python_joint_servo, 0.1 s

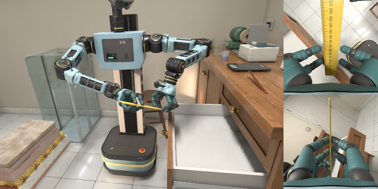R joints 72 9 -105 87 -41 -41 -88, 545 191 228, 69 72 1, 33 -30 -89, 0, tips 19 -7 130, 19 6 131, -19 6 131, -19 -7 131. L joints 58 82 -67 119 85 -57 82, 468 281 160, 34 -31 -89, -68 -73 -1, 39, tips 19 27 112, 19 -28 112, -19 -28 112, -19 28 112. Torso joints 547. Camera 1192 322 553, -91 -16 -39, -15 99 -5
right.servo_j([1.255, 0.154, -1.826, 1.515, -0.717, -0.709, -1.536])
right.gripper.move(0.000)
right.move_thumb(0.019, -0.007, 0.130)
right.move_index(0.019, 0.006, 0.131)
right.move_middle(-0.019, 0.006, 0.131)
right.move_ring(-0.019, -0.007, 0.131)
left.servo_j([1.005, 1.426, -1.170, 2.071, 1.475, -0.996, 1.433])
left.gripper.move(0.039)
left.move_thumb(0.019, 0.027, 0.112)
left.move_index(0.019, -0.028, 0.112)
left.move_middle(-0.019, -0.028, 0.112)
left.move_ring(-0.019, 0.028, 0.112)
torso.move(0.547)

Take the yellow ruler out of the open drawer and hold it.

right.servo_j([1.255, 0.154, -1.826, 1.516, -0.715, -0.709, -1.537])
right.move_thumb(0.019, 0.007, 0.123)
right.move_index(0.019, -0.017, 0.117)
right.move_middle(-0.019, -0.017, 0.117)
right.move_ring(-0.019, 0.017, 0.117)
left.servo_j([1.020, 1.455, -1.155, 2.096, 1.500, -1.022, 1.426])
left.move_thumb(0.019, 0.028, 0.112)
